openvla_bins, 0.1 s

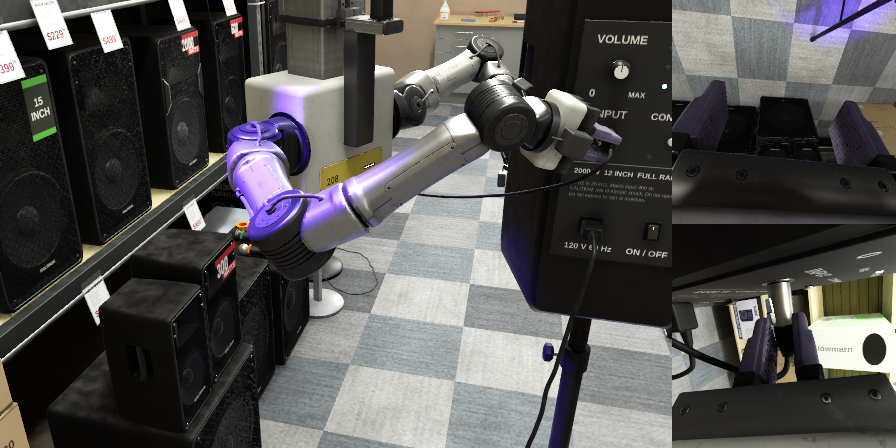R 368 -112 885, 91 16 38, 33 -83 -45, 17. L 463 -42 1647, 3 93 37, -33 36 -87, 94. Base. Camera 1806, 0 -91 -42

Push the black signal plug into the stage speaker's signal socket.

127 129 126 128 128 128 0 128 128 128 128 128 128 255 128 128 128
